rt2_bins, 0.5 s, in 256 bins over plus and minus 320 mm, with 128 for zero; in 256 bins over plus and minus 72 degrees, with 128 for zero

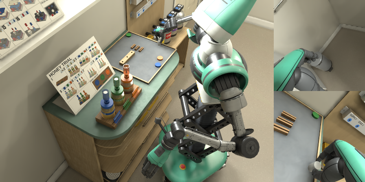R 210 -607 850, 0 0 -100, 65 -76 0, 10, tips 15 28 124, 15 62 126, 6 44 74, -10 40 66, -22 39 59. L 350 455 970, -1 1 -100, -82 -57 0, 96, tips 15 12 123, 21 -106 124, 4 -106 125, -12 -107 122, -28 -104 102. Base. Camera 448 1001 2083, -3 -67 -74, -100 5 -1

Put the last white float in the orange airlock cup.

0 128 128 128 128 128 128 255 128 132 127 129 124 127 128 128 126 128 128 126 128 128 127 128 128 128 128 128 128 0 128 128 128 128 128 128 128 128 128 128 128 128 128 128 128 128 128 128
